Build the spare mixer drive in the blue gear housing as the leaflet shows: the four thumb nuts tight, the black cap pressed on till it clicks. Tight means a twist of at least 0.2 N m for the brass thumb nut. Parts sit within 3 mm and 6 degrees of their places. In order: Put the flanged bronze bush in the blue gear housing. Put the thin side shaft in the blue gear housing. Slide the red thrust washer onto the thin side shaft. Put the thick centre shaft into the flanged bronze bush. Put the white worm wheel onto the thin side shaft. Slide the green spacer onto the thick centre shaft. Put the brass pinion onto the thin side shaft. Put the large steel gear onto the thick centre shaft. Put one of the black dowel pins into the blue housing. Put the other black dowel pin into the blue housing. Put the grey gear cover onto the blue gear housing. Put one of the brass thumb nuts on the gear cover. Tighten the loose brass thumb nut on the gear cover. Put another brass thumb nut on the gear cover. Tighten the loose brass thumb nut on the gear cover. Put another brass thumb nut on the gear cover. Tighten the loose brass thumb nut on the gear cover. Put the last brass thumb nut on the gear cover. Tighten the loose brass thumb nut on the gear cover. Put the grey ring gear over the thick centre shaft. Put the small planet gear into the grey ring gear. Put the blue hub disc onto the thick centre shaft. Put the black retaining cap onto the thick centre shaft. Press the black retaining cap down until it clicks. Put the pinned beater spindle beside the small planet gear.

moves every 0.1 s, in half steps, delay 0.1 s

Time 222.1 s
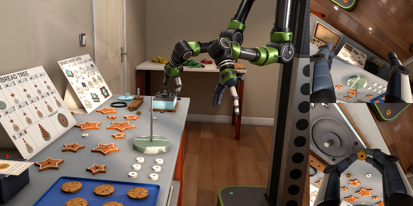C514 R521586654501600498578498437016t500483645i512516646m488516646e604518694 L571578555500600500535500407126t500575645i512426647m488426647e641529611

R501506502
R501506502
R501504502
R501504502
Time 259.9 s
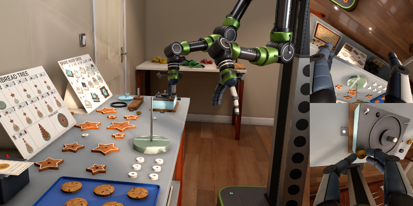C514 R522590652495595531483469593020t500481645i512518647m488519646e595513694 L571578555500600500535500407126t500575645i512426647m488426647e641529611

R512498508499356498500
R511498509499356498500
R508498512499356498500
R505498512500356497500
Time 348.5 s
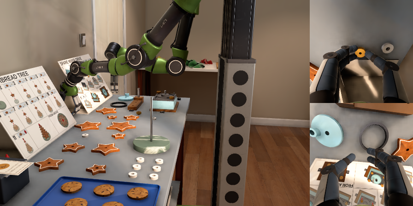C514 R442591689500600501504501400026t500477645i512521646m488521646e527552663 L394607629500600509403498524017t500517645i512483646m488483647e485532579

hold
L503494497m500505498
L503490497
L505484496t500493498
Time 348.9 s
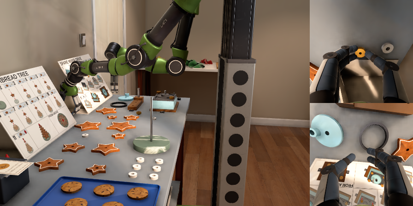C514 R442591689500600501504501400026t500477645i512521646m488521646e527552663 L394606629500600509403498524017t500517645i512483646m488483646e485532579

L506478492i500505499
L509472489
L514468485i500506498m500506498
L518466484i500507498
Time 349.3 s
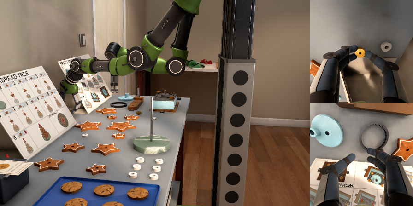C514 R442591689500600501504501400026t500477645i512521646m488521646e527552663 L394603628500600509403498524017t500516645i512483647m488483646e487533578

L518466484
L518470484m500507498
L515476487
L512482489
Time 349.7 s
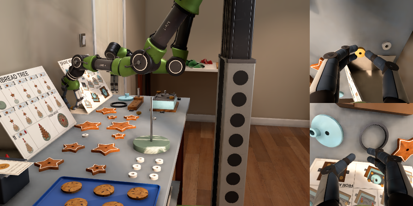C514 R442591689500600501504501400026t500477645i512521646m488521646e527552663 L397598626500600509403497524017t500517645i512483646m488483646e490536576

hold
hold
hold
hold
R502486499 L503488497
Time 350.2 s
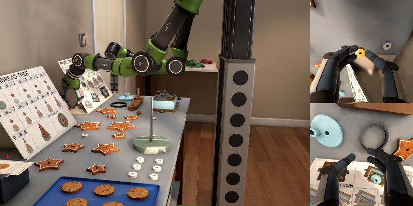C514 R442591689500600501504501400026t500477645i512521646m488521646e527552663 L398597625500600509403498524016t500517645i512483646m488483646e492538575

R504470499 L503478497
R510444496 L503458497
R520424493501498502500 L502446499
R542404484500496503500 L502448499
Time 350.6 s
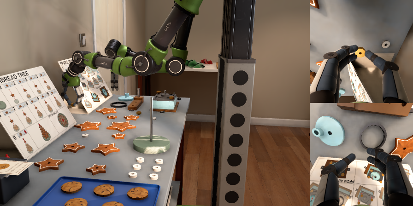C514 R442585689500600501504501400026t500477645i512521646m488521646e527552663 L398593625500600509403498524016t500517645i512483646m488483646e492538575

R564396476500496503500 L502460499
R580408473500496503500 L502476499
R583430473
R571458475
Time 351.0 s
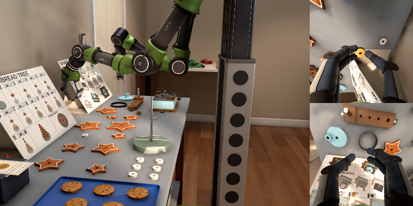C514 R452570686498600501506501400026t500477645i512521646m488521646e531553662 L398587625500600509403498524016t500517645i512483646m488483646e492538575

R555478481
L502498499
hold
R506498498
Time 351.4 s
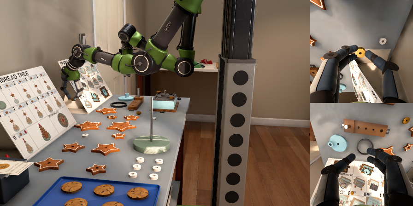C514 R460566683498600501507501400026t500477645i512521646m488521646e538553661 L398587625500600509403498524016t500517645i512483646m488483646e492537575

hold
hold
R503498497501500502500
hold
R503490497e500492500 L502490499e497490500
